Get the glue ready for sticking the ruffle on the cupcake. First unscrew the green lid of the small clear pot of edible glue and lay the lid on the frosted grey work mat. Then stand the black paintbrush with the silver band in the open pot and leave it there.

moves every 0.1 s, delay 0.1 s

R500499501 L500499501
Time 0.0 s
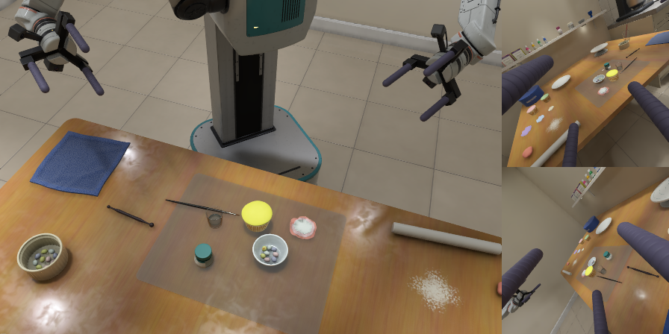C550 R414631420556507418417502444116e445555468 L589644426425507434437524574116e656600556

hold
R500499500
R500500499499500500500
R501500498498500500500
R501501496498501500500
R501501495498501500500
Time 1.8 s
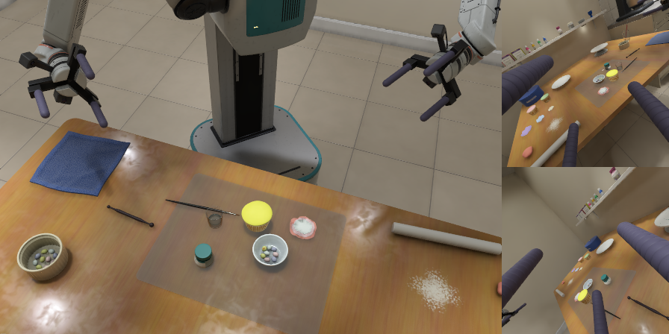C550 R419636403548487413412493453116e438559464 L589644426425507434437524574116e656600556

R505504483495505498500e495506493
R506503483495506498500e495506494
R506504484495507497500e494507494
R506504484495508497500e494508493
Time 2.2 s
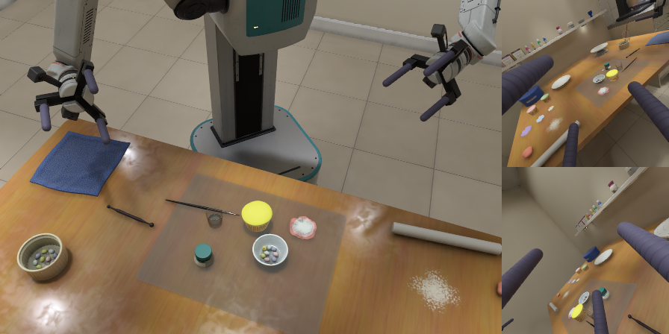C550 R421638394540478411408492461116e434562462 L589644426425507434437524574116e656600556

R506505483495508497500e494508493
R506505484496508497500e494508494
R506505485497509496500e494508494
R506505485498510496500e494507494
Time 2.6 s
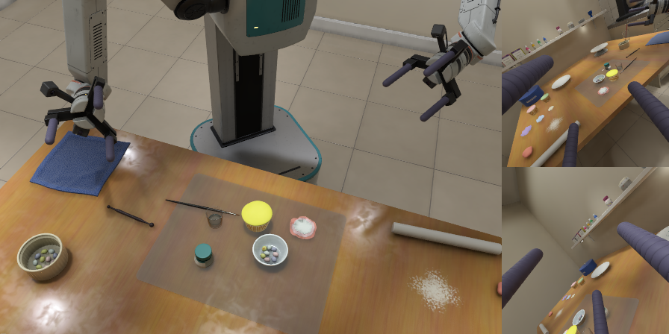C550 R424641386528470409404494473116e430566460 L589644426425507434437524574116e656600556

R506506486498510496500e493508494
R506506486499510495500e493509495
R506507487500510494500e493508495
R507507488501510495500e493508495
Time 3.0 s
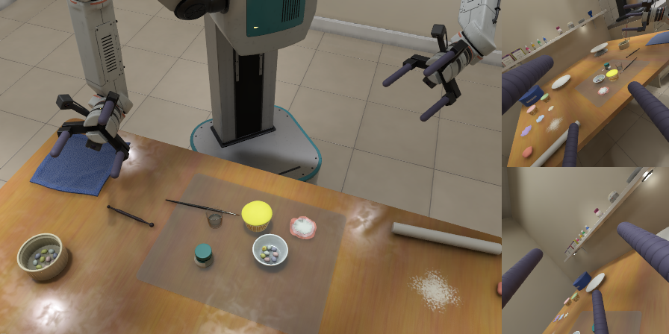C550 R427644379511466407401500488116e426569458 L589644426425507434437524574116e656600556

R507508489502510495500e492509496
R507508491502511494500e492509496
R507508492503511493500e492509496
R508509492504510493500e491508497
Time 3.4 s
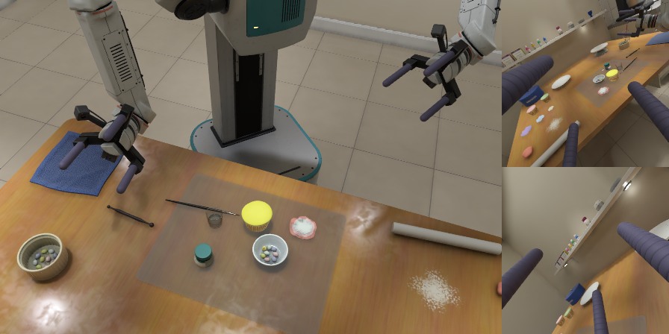C550 R430647374493467406401509504116e423573456 L589644426425507434437524574116e656600556

R509509494505509493500e491509497
R509510495506509493500
R510509496507509493500
R511510497508508492500
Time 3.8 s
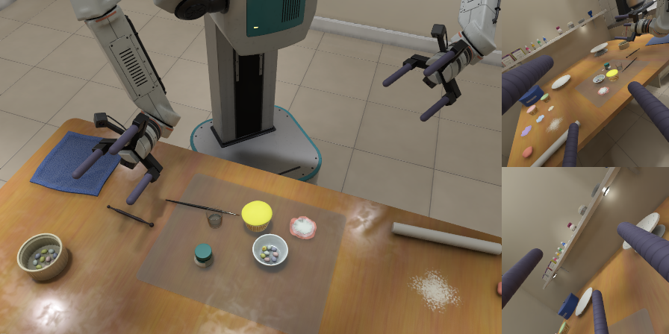C550 R434652370475476406404519521116e419577455 L589644426425507434437524574116e656600556

R512510499508507492500
R512510500508506492500
R513510501509506492500
R514510501510505492500
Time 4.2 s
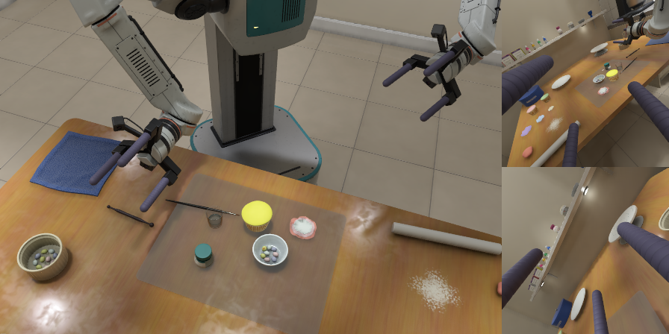C550 R439657369462491408410527534116e415581454 L589644426425507434437524574116e656600556

R515510502511504493500e492508500
R515509502511503493500e494506500
R516508502510501493500e493507500
R515508502511500494500e493509500
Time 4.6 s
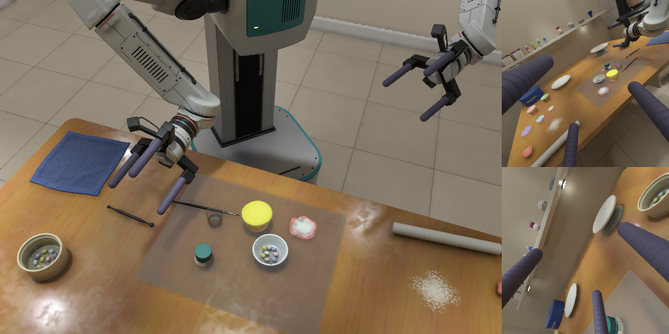C550 R446662370456510411416530545116e412584454 L589644426425507434437524574116e656600556

R515509502511500494500e492508500
R516507502511499494500e493508500
R516507502510498494500e493507501
R516506502510497494500e494508501
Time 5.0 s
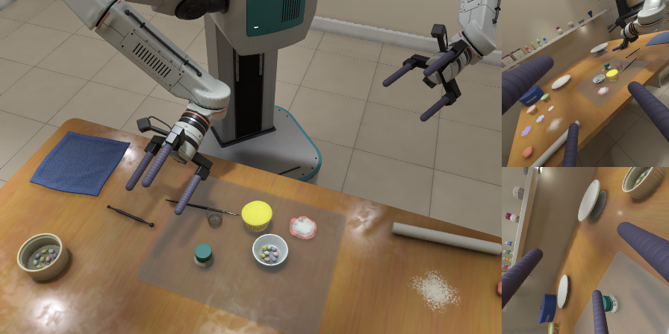C550 R453666370457529414419530550116e408587455 L589644426425507434437524574116e656600556

R516505502510497494500e493507501
R517503502509496494500e494506501
R517503502508496494500e495506501
R517503502508496494500e496505501
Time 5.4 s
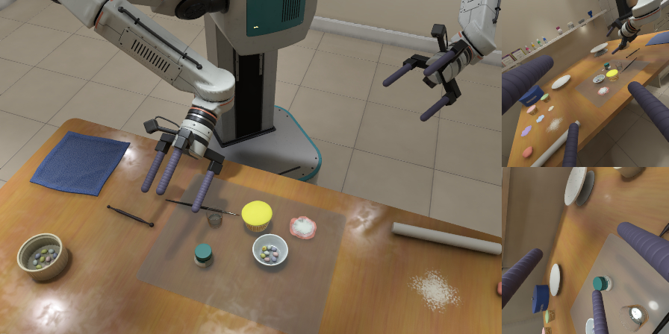C550 R460669371464545418419529551116e405589456 L589644426425507434437524574116e656600556

R516502502507495495500e496505501
R516500502506495495500e495505500
R515500502506496494500e496505500
R514500502505496495500e497504500
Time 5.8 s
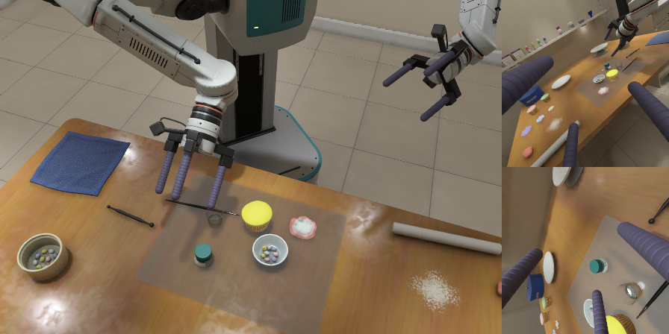C550 R468670371474556422418530549116e403591456 L589644426425507434437524574116e656600556

R513499502504495495500e497504501
R513498502504496495500
R511497503504496496500
R510497502503497497500
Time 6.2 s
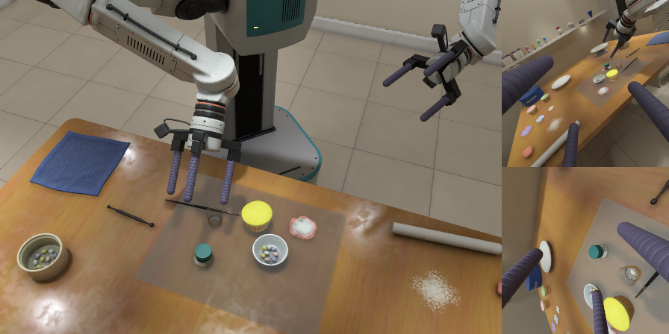C550 R474670372483564425418533546116e401592457 L589644426425507434437524574116e656600556

R509497501502497497500
R507498502502497497500
R506498502501498497500
R504498502501499498500e502498499
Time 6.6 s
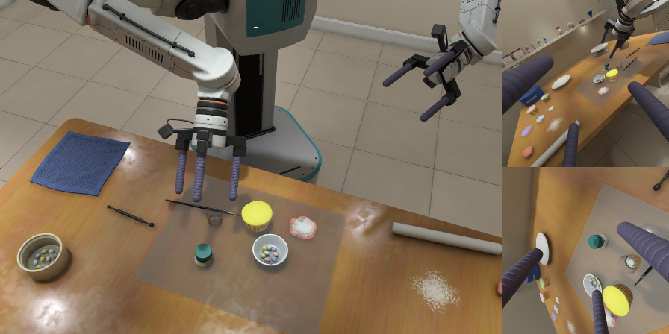C550 R478669372490567427417535544116e400594457 L589644426425507434437524574116e656600556

R503498501501499499500
hold
hold
hold
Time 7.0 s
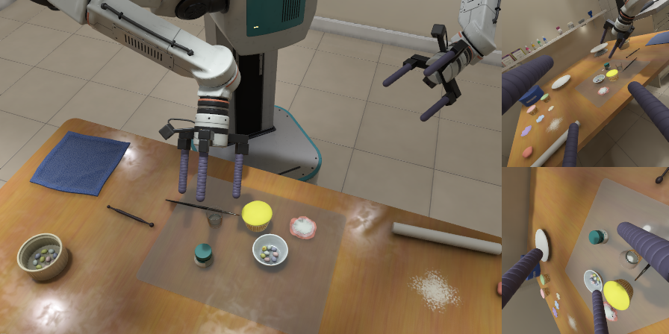C550 R480669372492568427417536543116e400594458 L589644426425507434437524574116e656600556

hold
hold
R499498502
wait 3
R499502499500499500460 L491503495502499501460
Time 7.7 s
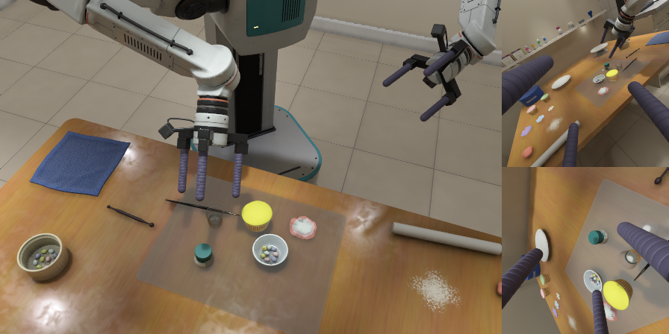C550 R479668373492568427417536543116e399594458 L589644426425507434437524574116e656600556

R498506497500497500460 L481506489505498502460
R497510495500496500460 L473509483508497503460
R497510495501496499478 L469510480509497504500
R497509496501497499500 L467511479509496505500
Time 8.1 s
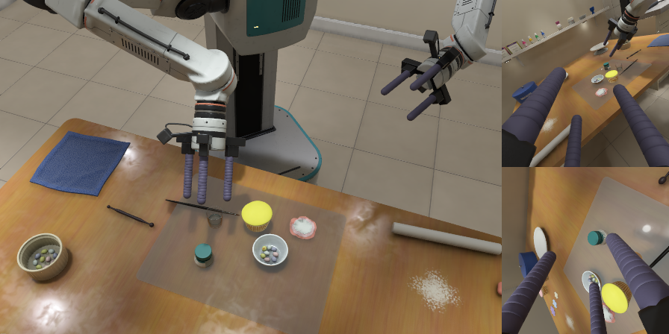C550 R479671371495568427416536540076e398596458 L582647421427510433435516574076e654599550

R497509496500497500500 L468511480509496505500
R498508496500496500500 L471511482509496504500
R498507497500497500500 L474509483508497503500
R498505497500497500500 L476508485506497503500
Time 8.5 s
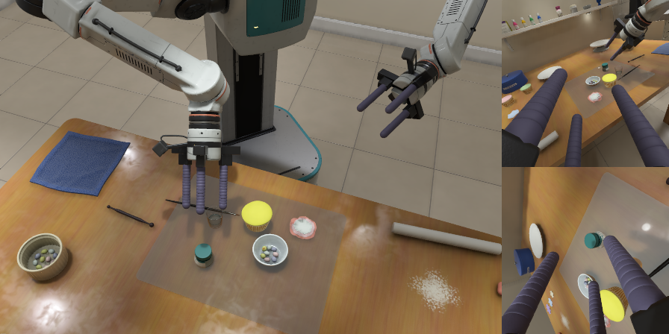C550 R478676369499569428414536536072e396600458 L568652411429514431430501572072e651602537

R498504498 L480506488505497503500
R500502499500499500500 L489503494
R500500501
L501499502500500500500
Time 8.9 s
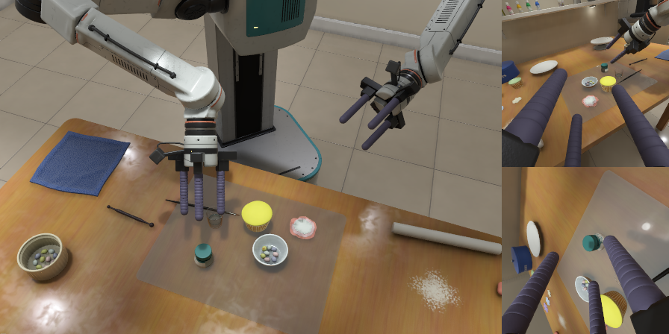C550 R477678367501570428413536534072e395602458 L559655406431517430428493569072e649605529

hold
hold
hold
L500499501
R501498501
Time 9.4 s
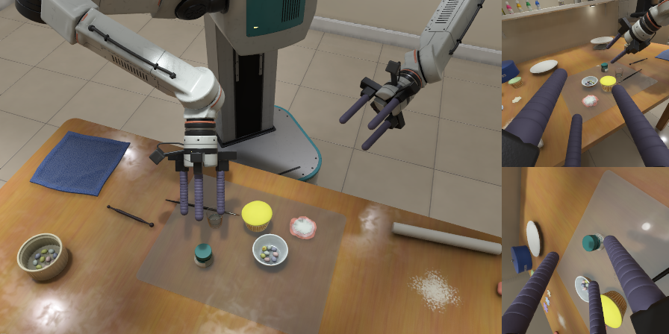C550 R477678367501570428413536534072e394602458 L560655406431517430428493569072e649605529

L500498502
hold
hold
hold
R501504494500500500490 L489503493503499502500
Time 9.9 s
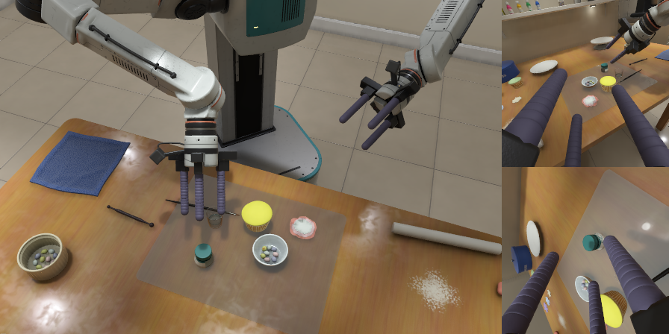C550 R477678367501570428413536534072e395602458 L560655406431517430428493569072e649605529

R501509486 L478507486506497503500e490509476
R500510484 L475510484508497503500e490512475
R500508488 L476509485507497503500e492516478
R501506491 L477507486506497503500e491517478
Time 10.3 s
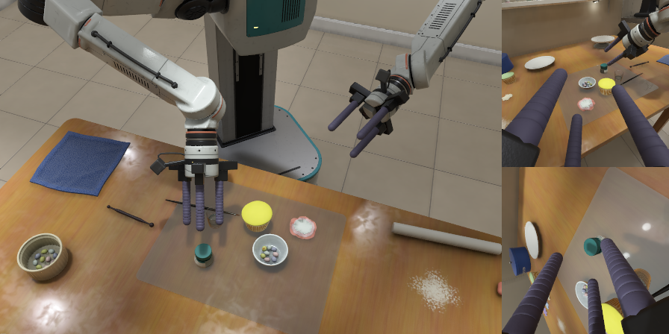C550 R477682362501570428413536534062e398602455 L552658400432521429426485566072e646608521

R500506491 L477507487507498503500e486506477
R500506491 L477507486507497504500
R500506492 L476508486506497504500
R500506492 L475509485507497503500
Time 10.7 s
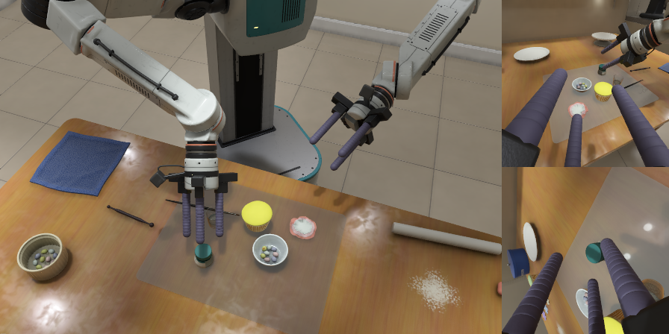C550 R477685357501570428413536534062e400603452 L542662394434524429425474561072e640609511

R501507491 L472510482508496503500
R501509492 L468511480509496504500
R500509493 L468511480509496504500
R500507496500499500476 L472510483508496504500
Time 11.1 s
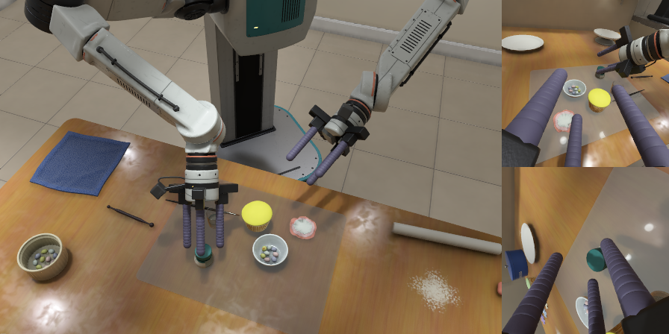C550 R478689353501570428413536534062e403603449 L529667385436530429424463554072e625604499

R500502499 L477507487507497503500
L483506490505498502500
R501498501 L491502495503499502500
L498500499501499501500
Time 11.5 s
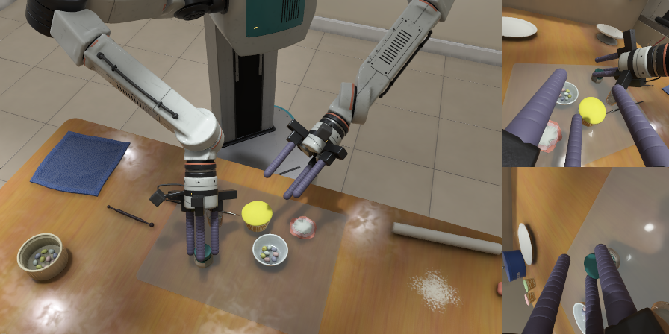C550 R477692352501570428413536533042e404604448 L518671378437534430424454546072e613604491

L501498501
R500498502500500500496
hold
hold
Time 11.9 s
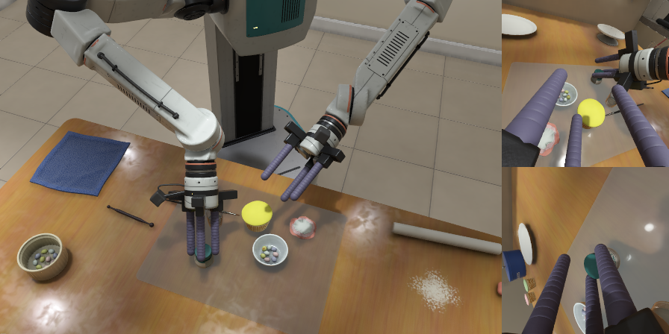C550 R477692351501570428413536533042e404604448 L517671377437534430424453545072e612604490

hold
hold
hold
hold
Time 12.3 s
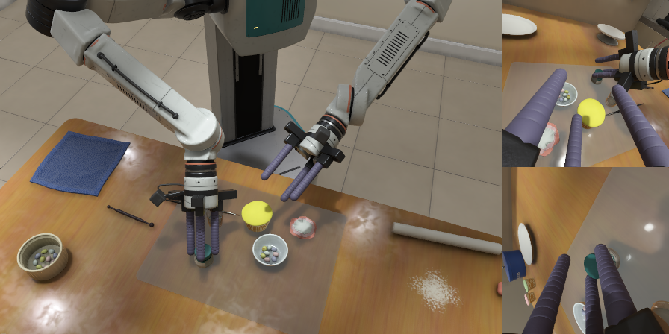C550 R477692352501570429413536533041e404604448 L517671377437534430424453545072e612604490

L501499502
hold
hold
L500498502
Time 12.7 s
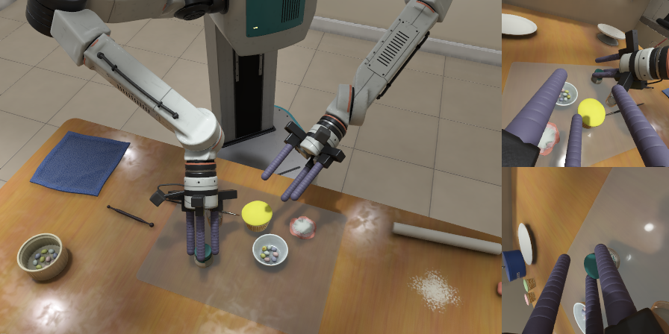C550 R477692352501570428413536533041e404604448 L517671377437534430424453545072e612604490

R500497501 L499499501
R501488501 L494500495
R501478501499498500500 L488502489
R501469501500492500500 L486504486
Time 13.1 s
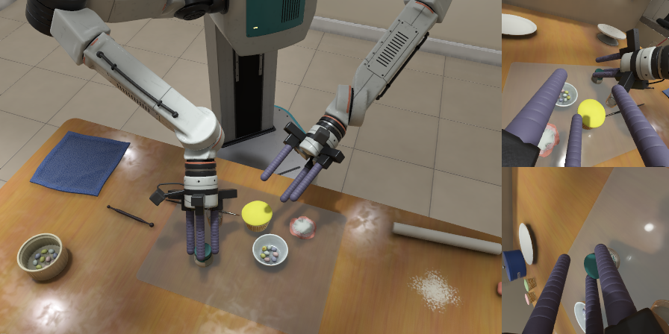C550 R478690351501570428413536533041e404604449 L516671376437534430424453545072e611604489

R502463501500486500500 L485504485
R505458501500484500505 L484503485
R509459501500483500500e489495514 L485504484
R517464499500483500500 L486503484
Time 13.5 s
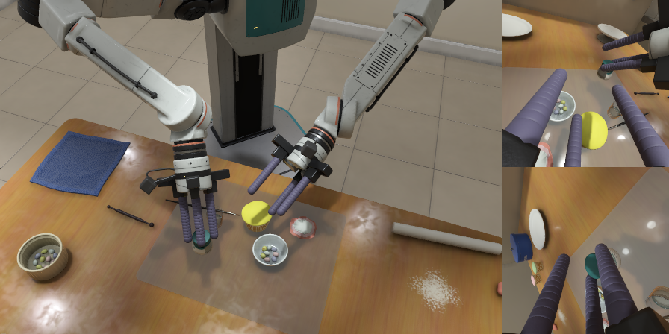C550 R479675351514570430408536517043e396603456 L509674369437534430424453545072e605611484

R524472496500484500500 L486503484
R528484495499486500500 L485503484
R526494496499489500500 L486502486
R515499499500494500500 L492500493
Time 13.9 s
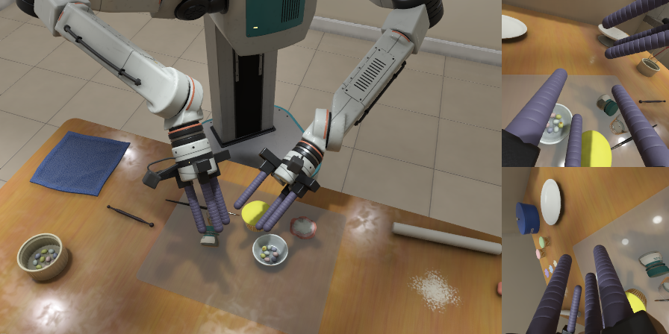C550 R488663350531570435407536494037e397599456 L502676361437534430424453545072e599620480

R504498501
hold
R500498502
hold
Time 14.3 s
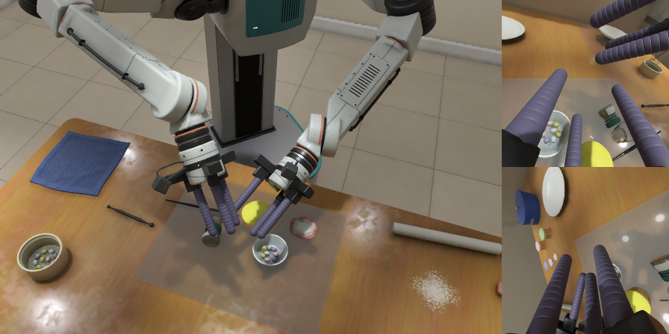C550 R492663349534570437407536490037e399599455 L500676359437534430424453545072e596623479

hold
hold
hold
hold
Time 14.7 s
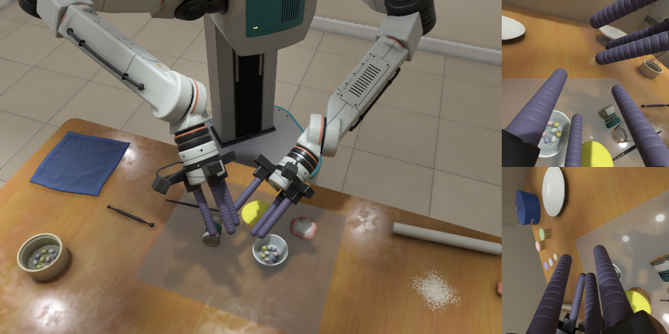C550 R492663349534570437407536490037e399599455 L500676359437534430424453545072e596623479

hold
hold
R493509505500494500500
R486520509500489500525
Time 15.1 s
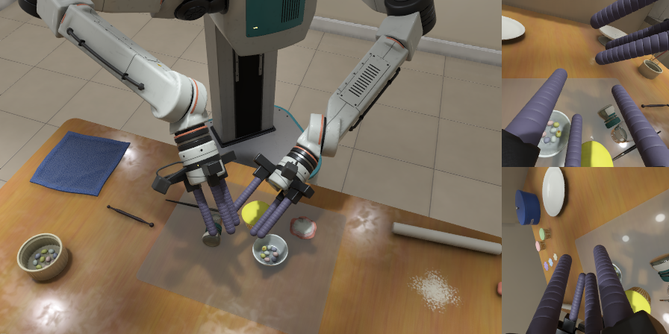C550 R492663349534570437407536490037e399599455 L500676359437534430424453545072e596623479

R481526511500487500500
R482526512500485500500
R483525511500486499500
R484525510500487500500
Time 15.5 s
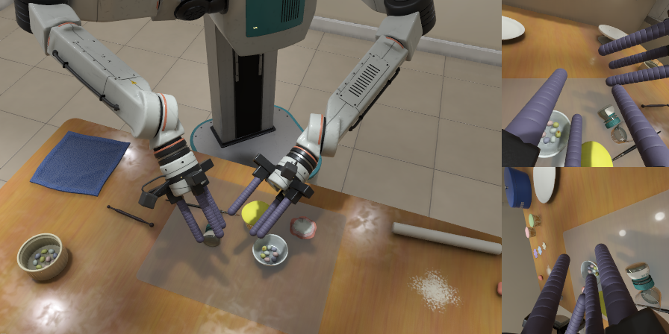C550 R485674353546570445411536472054e390612459 L500676359437534430424453545072e596623479

R488523508500491500500
R494521505
R498516503
R499512503
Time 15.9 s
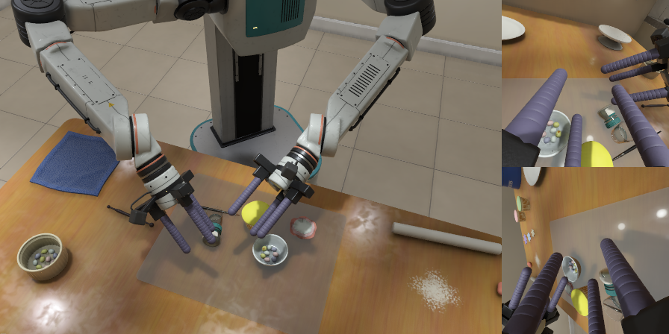C550 R479685355553569451416537460062e385621462 L500676359437534430424453545072e596623479

R500507502
R500504502
R500502502
hold
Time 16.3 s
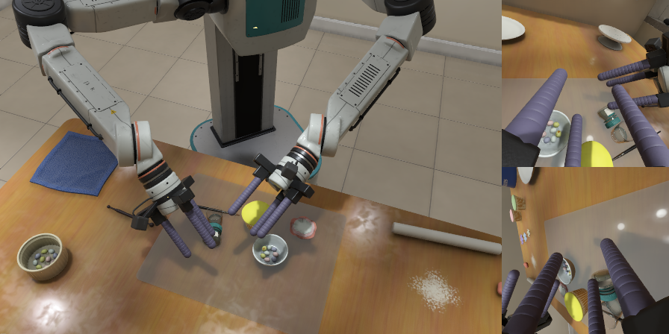C550 R479689356553569451416537460062e386622462 L500676359437534430424453545072e596623479

hold
R499501500
R499500498
R499500496
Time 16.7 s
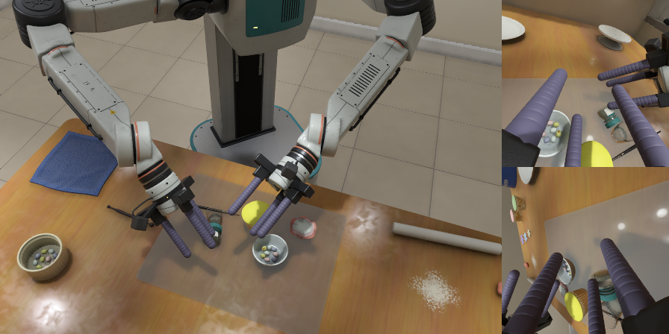C550 R479689356553569451416537461062e386622462 L500676359437534430424453545072e596623479

R499500495
R500500495
R500500494
R499500493
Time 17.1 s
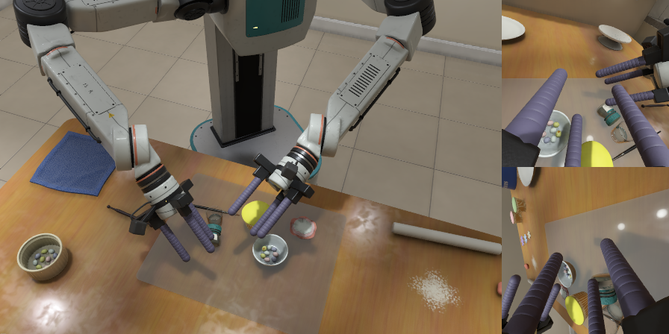C550 R479689353553569451416537461062e387620460 L500676359437534430424453545072e596623479

R499501494
R499501494
R499501494
R500501494
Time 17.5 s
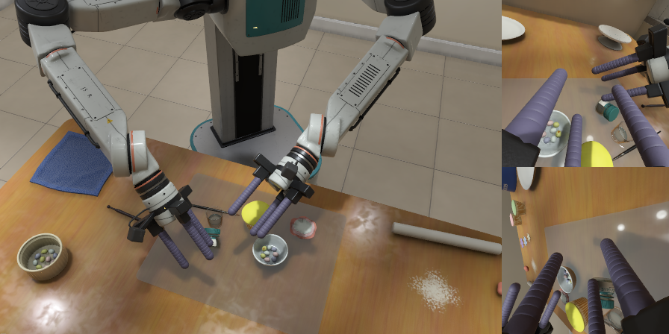C550 R478690349553570451416537461062e389619458 L500676359437534430424453545072e596623479

R500501494
R500501494
R500501494
R499501492
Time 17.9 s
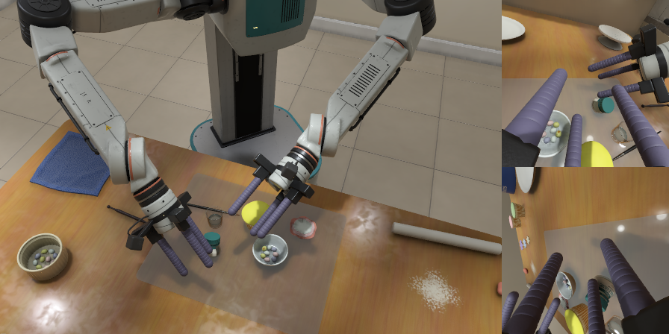C550 R478691346553570451416537461062e391618456 L500676359437534430424453545072e596623479

R499500490
R499498490
R500497491
R500493492
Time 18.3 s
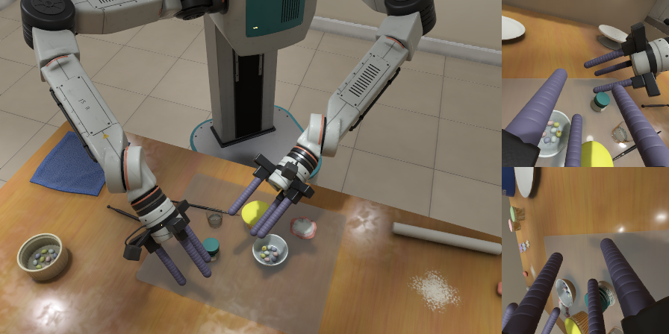C550 R477692341553570451416536461062e394617453 L501676359437534430424453545072e596623479

R499488493
R500482499
R501478505
R502482516499503500500
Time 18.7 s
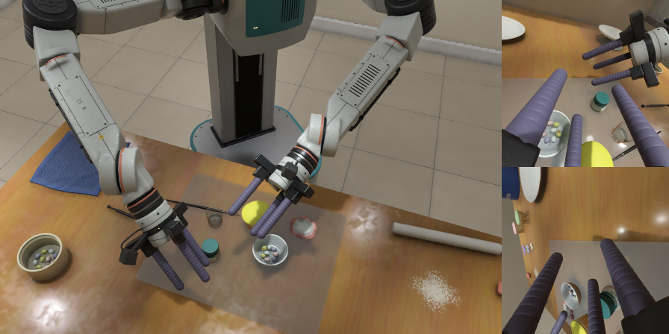C550 R477687338553570451416536461062e396616452 L500676358437534430424453545072e596623479

R502490525500505500500
R502496529500507501500
R503498529500508501500e490497513
R503498527500508500500e491499512
